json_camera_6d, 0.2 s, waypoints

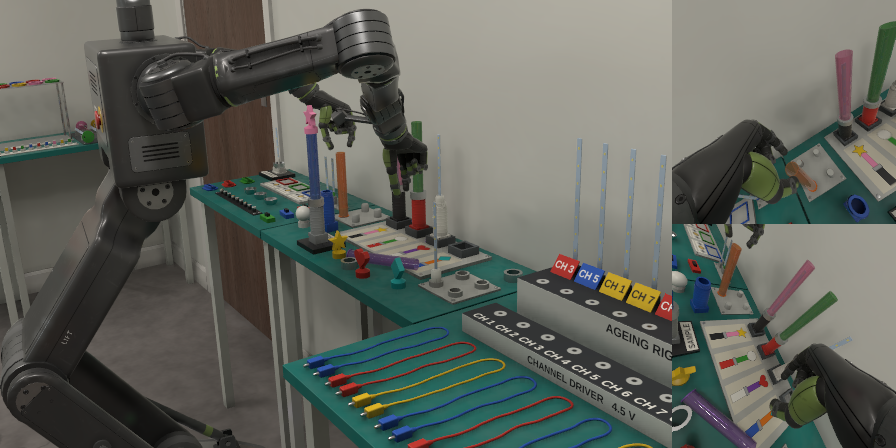R 137 -75 1652, 10 95 29, 44 -30 85, 19, tips 15 23 124, 15 71 125, 6 44 74, -10 40 66, -22 39 60. L 10 -200 1952, 14 98 12, -91 17 -38, 21, tips 15 -21 125, 16 -71 126, 6 -43 75, -10 -40 66, -21 -39 60. Base. Camera 1352, -6 -95 -31
{"right": {"position": [0.137, -0.075, 1.652], "rotation": [-0.892, -0.042, 0.450, 0.441, -0.300, 0.846], "gripper": 0.019, "thumb": [0.015, 0.023, 0.124], "index": [0.015, 0.071, 0.125], "middle": [0.006, 0.044, 0.074], "ring": [-0.010, 0.040, 0.066], "little": [-0.022, 0.039, 0.060]}, "left": {"position": [0.010, -0.200, 1.952], "rotation": [0.398, 0.053, -0.916, -0.907, 0.175, -0.383], "gripper": 0.021, "thumb": [0.015, -0.021, 0.125], "index": [0.016, -0.071, 0.126], "middle": [0.006, -0.043, 0.075], "ring": [-0.010, -0.040, 0.066], "little": [-0.021, -0.039, 0.060]}, "base": [0.000, 0.000, 0.000]}

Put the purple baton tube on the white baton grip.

{"right": {"position": [0.131, -0.015, 1.639], "rotation": [-0.857, -0.256, 0.447, 0.510, -0.295, 0.808], "gripper": 0.019, "thumb": [0.015, 0.023, 0.124], "index": [0.015, 0.071, 0.125], "middle": [0.006, 0.044, 0.074], "ring": [-0.010, 0.040, 0.066], "little": [-0.021, 0.039, 0.060]}, "left": {"position": [0.010, -0.200, 1.952], "rotation": [0.398, 0.052, -0.916, -0.907, 0.175, -0.384], "gripper": 0.021, "thumb": [0.015, -0.021, 0.125], "index": [0.015, -0.071, 0.126], "middle": [0.006, -0.043, 0.075], "ring": [-0.010, -0.040, 0.066], "little": [-0.021, -0.039, 0.060]}, "base": [0.000, 0.000, 0.000]}
